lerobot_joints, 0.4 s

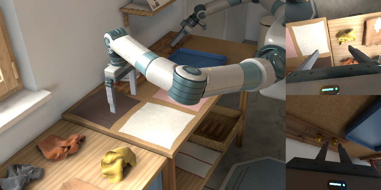R joints 100 54 -116 89 -97 33 -161, 789 -362 47, 60 24 -77, -37 93 0, 41. L joints 138 69 -126 95 106 -97 22, 529 532 228, 0 0 -100, 0 100 0, 128. Torso joints 600. Base. Camera -193 1446 990, 48 -69 -54, -85 -53 -7
{"right_j1.pos": 99.6, "right_j2.pos": 54.2, "right_j3.pos": -115.7, "right_j4.pos": 89.0, "right_j5.pos": -96.9, "right_j6.pos": 33.3, "right_j7.pos": -160.6, "right_grip.pos": 32, "left_j1.pos": 137.8, "left_j2.pos": 68.8, "left_j3.pos": -126.5, "left_j4.pos": 95.3, "left_j5.pos": 106.5, "left_j6.pos": -97.4, "left_j7.pos": 22.3, "left_grip.pos": 100, "t1.pos": 600.1, "forward.pos": 0.0, "left.pos": 0.0, "turn_left.pos": 0.0}

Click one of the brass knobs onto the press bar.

{"right_j1.pos": 99.0, "right_j2.pos": 54.0, "right_j3.pos": -115.8, "right_j4.pos": 88.9, "right_j5.pos": -97.5, "right_j6.pos": 32.7, "right_j7.pos": -160.2, "right_grip.pos": 32, "left_j1.pos": 137.8, "left_j2.pos": 68.8, "left_j3.pos": -126.5, "left_j4.pos": 95.3, "left_j5.pos": 106.5, "left_j6.pos": -97.4, "left_j7.pos": 22.3, "left_grip.pos": 100, "t1.pos": 600.1, "forward.pos": 0.0, "left.pos": 0.1, "turn_left.pos": 0.0}
